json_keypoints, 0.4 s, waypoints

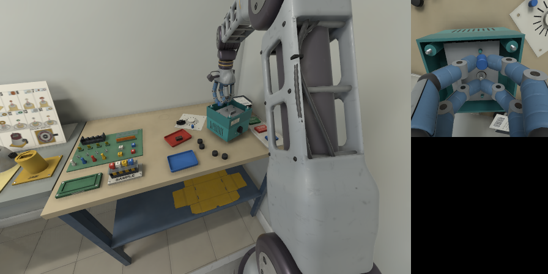R 918 -132 189, 0 0 -100, 95 32 0, 9, tips 18 -9 146, 18 16 146, -18 6 146, -18 -4 146. Base. Head -19 39. Camera 320 162 503, 74 -26 -63, -33 -94 0
{"arm": {"points": [918.2, -132.7, 308.8, 904.4, -136.8, 188.8, 931.7, -127.6, 188.8], "thumb": [18.2, -9.0, 145.9], "index": [18.4, 15.8, 145.8], "middle": [-18.4, 6.2, 145.9], "ring": [-18.4, -3.9, 146.0]}, "base": [0.0, 0.0, 0.000], "head": [-0.334, 0.677]}

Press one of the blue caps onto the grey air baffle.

{"arm": {"points": [920.5, -134.5, 306.6, 911.4, -137.7, 186.6, 930.2, -130.9, 186.7], "thumb": [18.2, 7.0, 137.6], "index": [18.4, -7.8, 135.3], "middle": [-18.4, -16.1, 133.0], "ring": [-18.4, 19.3, 132.3]}}
